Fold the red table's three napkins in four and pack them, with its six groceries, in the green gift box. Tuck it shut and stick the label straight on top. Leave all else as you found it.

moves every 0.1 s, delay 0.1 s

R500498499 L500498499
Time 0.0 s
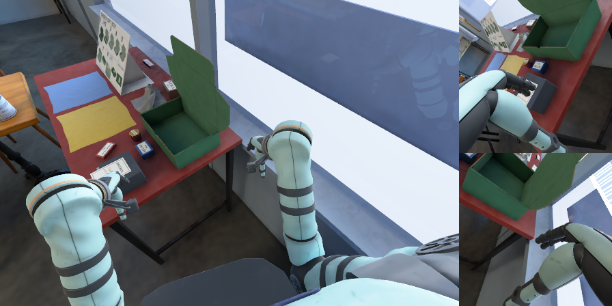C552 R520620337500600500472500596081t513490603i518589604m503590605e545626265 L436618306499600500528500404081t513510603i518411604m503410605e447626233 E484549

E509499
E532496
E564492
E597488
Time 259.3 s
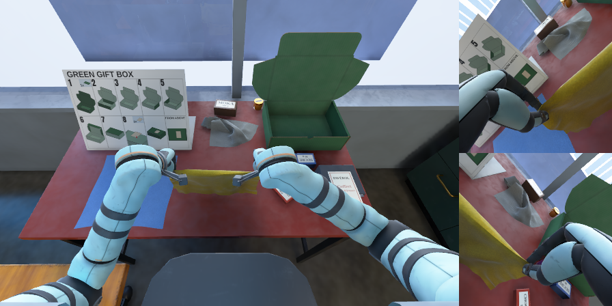C554 R520630325500600500500500600000t513533603i514546604m506538552e583613272 L459630325499600499501499400000t513466603i514454604m506462552e424624250 E500552

R500513505 L500513505
R500512507499499500500 L500512507
R501511509498499500500 L500511509498501499500
R501510512497500500500 L500510512497500499500
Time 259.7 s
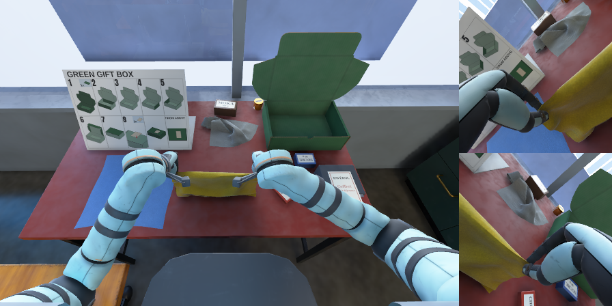C554 R520636328500600499499501600000t513533603i514546604m506538552e585612273 L459637328500600499501499400000t513466603i514454604m506462552e421624249 E500552

R500510514496500500500 L500510514496500500500
R500511515496500500500 L500510515496500500500
R500510516496500501500 L500511516496500500500
R500510516496500501500 L500510516496500500500
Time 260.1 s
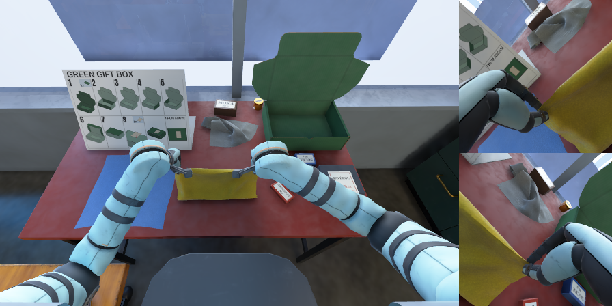C554 R520642334500600493499507600000t513533603i514546604m506538552e584611276 L459642334500600492501492400000t513466603i514454604m506462552e422622254 E500552

R500510515495500500500 L500510515495500500500
R500510515495500500500 L500511514495500500500
R500511515495500500500 L500511514496500500500
R500511514495500500500 L500510515496500500500
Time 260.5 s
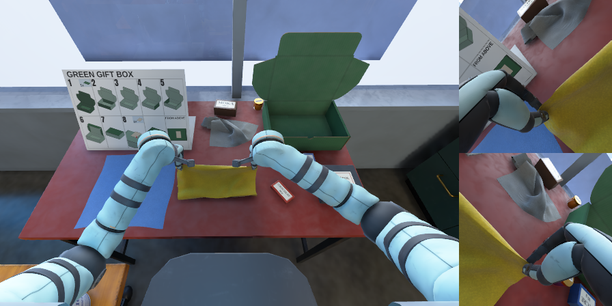C554 R520647341500599485499515599000t513533603i514546604m506538552e581608280 L459647341500599485501485401000t513466603i514454604m506462552e423620261 E500552

R500510514496500500500e493493512 L500510514495500500500
R500510514496500500500e492492513 L500511514495500500500
R500510515496500500500 L500511514495500500500
R500510515495500500500 L500510515495500500500
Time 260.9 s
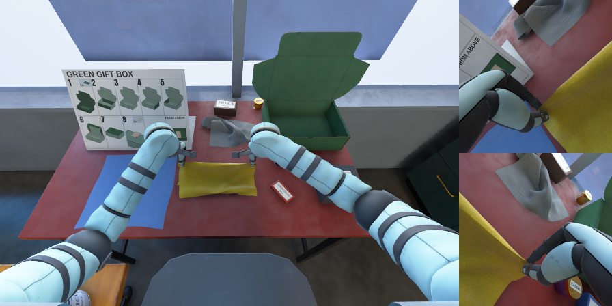C554 R520653348501597477499523597000t513533603i514546604m506538552e577605285 L459653347500597477501477403000t513466603i514454604m506462552e425618269 E500552

R500510514495500500500 L501510515496500499500
R500510515495500500500 L500510515496500500500
R500510515496500500500 L500509515496500500500
R501510515496500500500 L500509515495500500500
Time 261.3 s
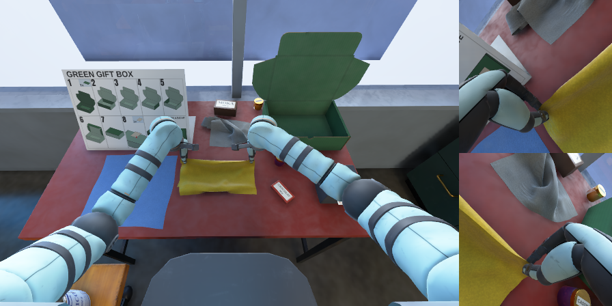C554 R520658354501595469499531595000t513533603i514546604m506538552e571602290 L459658354500595469501469405000t513466603i514454604m506462552e428614277 E500552

R500509515496500500500 L500509514495500500500
R500506512496500500500 L500507512497500500500
R500504508 L500504508498500500500
R500501503 L500501503
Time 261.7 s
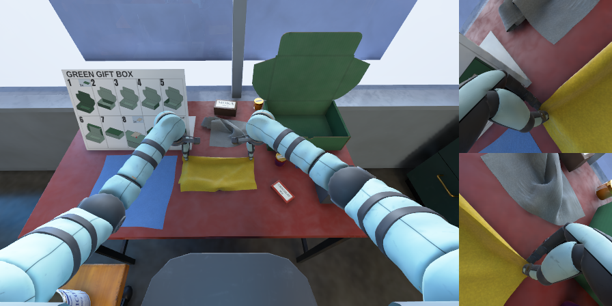C555 R520662360501593463499537593000t513533603i514546604m506538552e564598295 L459662360500593463501463407000t513466603i514454604m506462552e432608285 E500552

R501499500500500500500
L501498499
R500498498
hold
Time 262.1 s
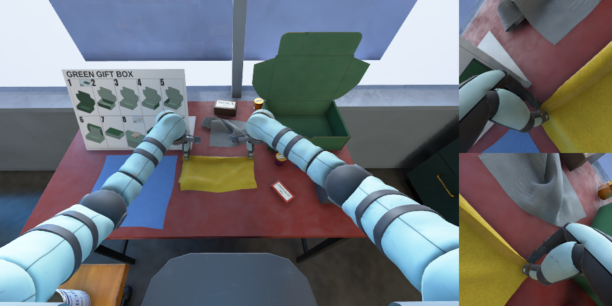C555 R520663361500593463499537593000t513533603i514546604m506538552e562597296 L459663361500593462501462407000t513466603i514454604m506462552e433607286 E500552

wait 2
Lt500497499i500503499m500500501
Lt500504500i500496500m500502503
L500498499t500511501i499489501m499501507
Lt500513501i499488501m499501508
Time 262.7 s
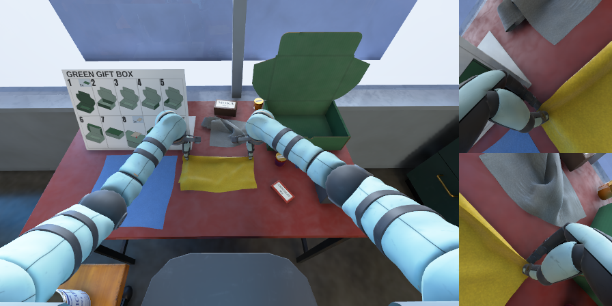C555 R520663361501593463499537593000t513533603i514546604m506538552e562597296 L459663361500593462501462407000t513468603i514453604m506463554e433607286 E500552

hold
L500498499m500500504
hold
hold
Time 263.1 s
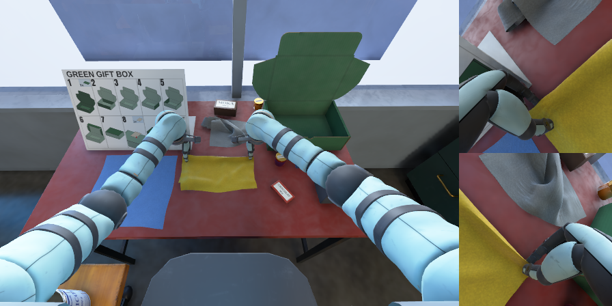C555 R520663361501593463499537593000t513533603i514546604m506538552e562597296 L459663361500593462501462407014t513479604i513442605m505464562e433607286 E500552

L500498499m500500501
L500497499
hold
L499497500
hold
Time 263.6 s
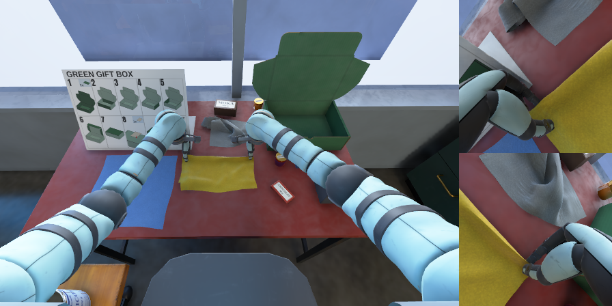C555 R520663361501593463499537593000t513533603i514546604m506538552e562597296 L459662361500593462501462407015t513480604i513442605m505464562e433607286 E500552

hold
hold
L500496499502500500500
L500494498505500500500
L500493497508500500500
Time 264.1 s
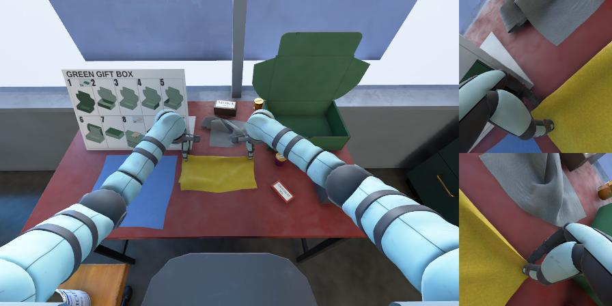C555 R520663361501593463499537593000t513533603i514546604m506538552e562597296 L458662361500593463501463407015t513480604i513442605m505464562e432607286 E500552

R500498499 L501492496510501500500
L501492497511501500500
L500492497511500500500
L500493498508500500500
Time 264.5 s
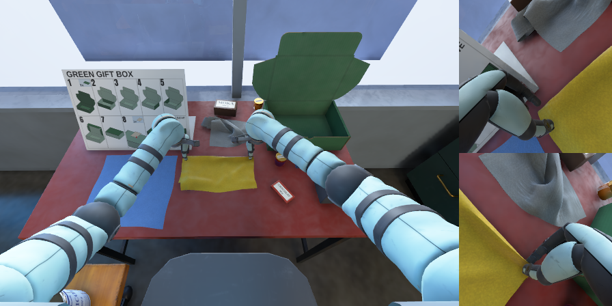C555 R520662361501593463499537593000t513533603i514546604m506538552e562597296 L459659361500597477500477403015t513480604i513442605m505464562e429611280 E500552

L500495498506500500500
hold
hold
hold
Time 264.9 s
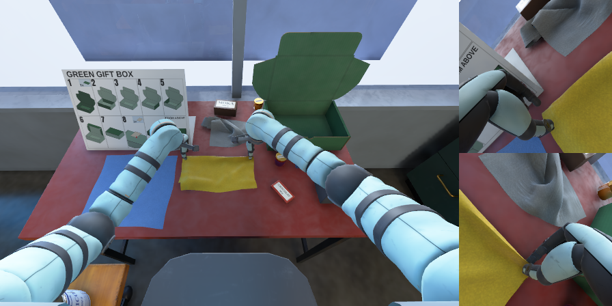C555 R520662361501593463499537593000t513533603i514546604m506538552e562597296 L458658361500599486500486401015t513480604i513442605m505464562e426613276 E500552

L500499499502500500500
L500501499504500500500
L499504499507500500500e493502495
L499506499508500500500
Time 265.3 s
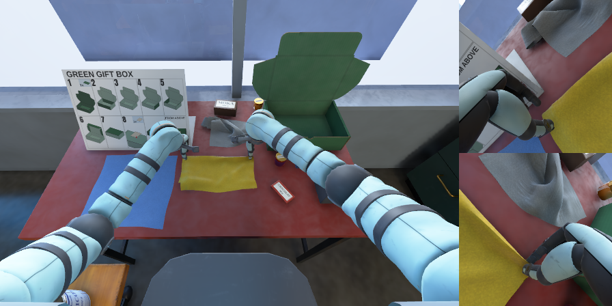C555 R520663361501593463499537593000t513533603i514546604m506538552e562597296 L458658361500599489500489401015t513480604i513442605m505464562e426614275 E500552

L500506498507500500500
L500506498505500499500
L500506499503500499500
L500506500
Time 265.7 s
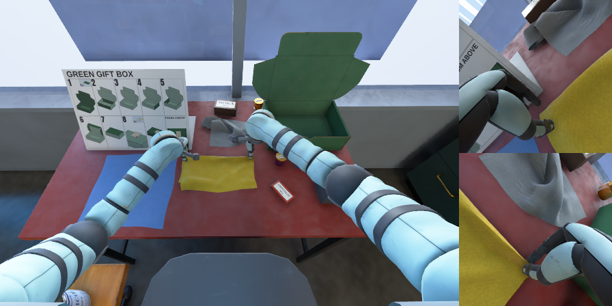C555 R520662361501593463499537593000t513533603i514546604m506538552e562597296 L458661361500600499500499400015t513480604i513442605m505464562e424615272 E500552

L501504499
L501502499
L500501499
hold
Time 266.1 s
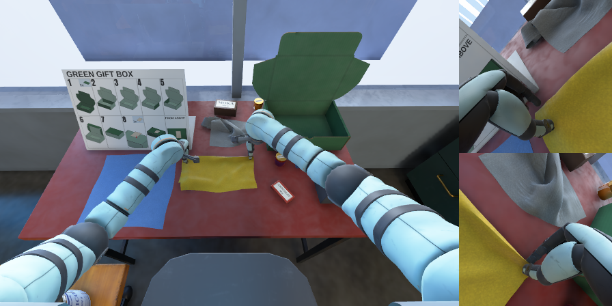C555 R520662361501593463499537593000t513533603i514546604m506538552e562597296 L458664361501600500500500400015t513480604i513442605m505464562e424616272 E500552

L500498499
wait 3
Lt500496500i500504500
hold
Lt500496500
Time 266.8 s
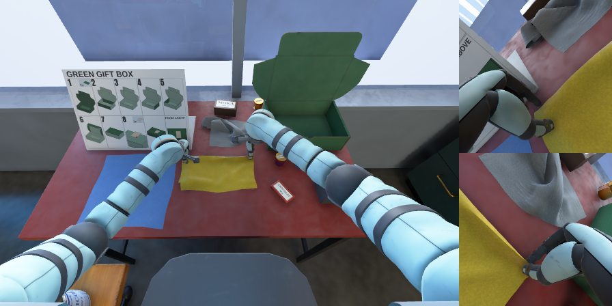C555 R520662361501593463499537593000t513533603i514546604m506538552e562597296 L458664361501600500500500400012t513478604i513443605m505464562e424615272 E500552

Lt500496500i500504500
Li500504500
Lt499497500
Lt499496500i500504500
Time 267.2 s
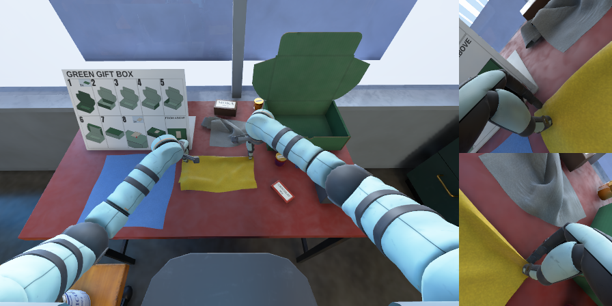C555 R520662361501593463499537593000t513533603i514546604m506538552e562597296 L458664361501600500500500400006t513474604i513448605m505464562e424615272 E500552

Li500504500
Lt500496500i500504500
Lt500496500i500504500
Lt500496500i500504500
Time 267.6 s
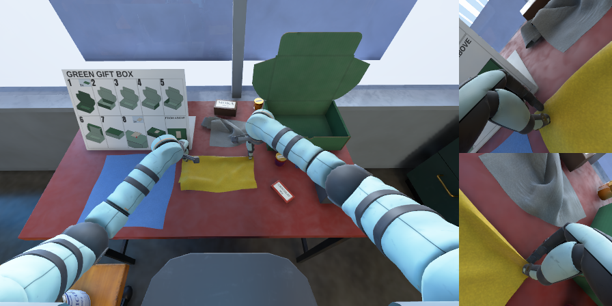C555 R520662361501593463499537593000t513533603i514546604m506538552e562597296 L458664361501600500500500400001t512471604i513451605m505464562e424615272 E500552

Lt500496500i500504500
Lt500496500i501505500
Lt500496500i501505499
Lt500496500i501505499
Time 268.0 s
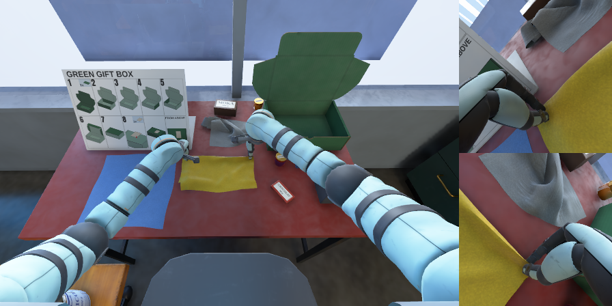C555 R520662361501593463499537593000t513533603i514546604m506538552e562597296 L458664361501600500500500400000t513466605i514455606m505464562e424615272 E500552

Lt500495500i501505499
Lt500494500
Li500503499
Lt501492497i501508498m500500499
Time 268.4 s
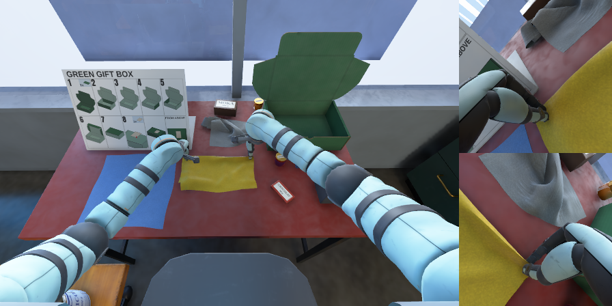C555 R520662361501593463499537593000t513533603i514546604m506538552e562597296 L458664361501600500500500400000t512465606i514457606m505464562e424615272 E500552

Lt501487496i501512496m500500497
Li502513495
Lm500500497
Lm500500497
hold
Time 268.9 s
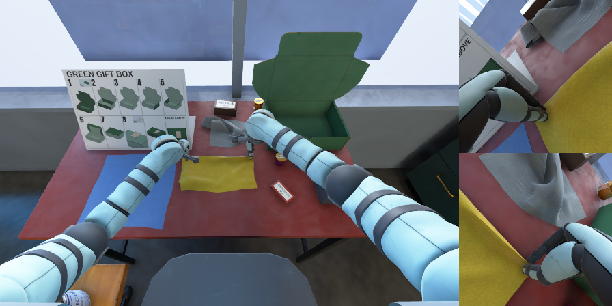C555 R520662361501593463499537593000t513533603i514546604m506538552e562597296 L458664361501600500500500400000t511464606i514457605m505463559e424615272 E500552

Lm500500497
hold
Lm500500497
hold
Lm500500498
Lm500499498
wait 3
Lm500500499
hold
hold
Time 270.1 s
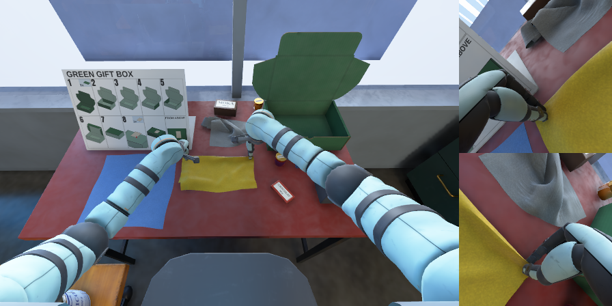C555 R520662361501593463499537593000t513533603i514546604m506538552e562597296 L458664361501600500500500400000t511464606i514457605m505462553e424615272 E500552

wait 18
R501497498502500500500 L500496498
R501495497504500500500 L500493498
R501492497507501500500 L500491497
R500490496509500500500 L500489496
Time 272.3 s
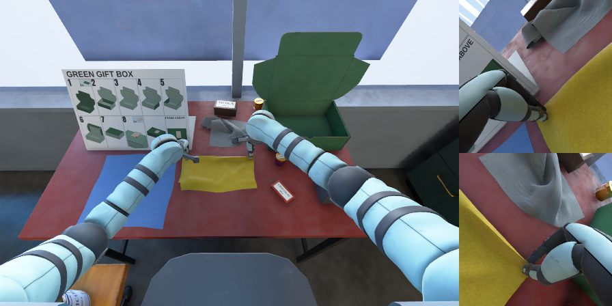C555 R520662361501594465499535594000t513533603i514546604m506538552e564598295 L458663361501600500500500400000t511464606i514457605m505462553e424616271 E500552

R500490495509500500500 L500488496
R500491496508500500500 L501488497t501499499i500501500m500501503
R501493497507500500500 L501490497i501500500m500501506
R500494497505500501500 L500493498t501500499m500501507
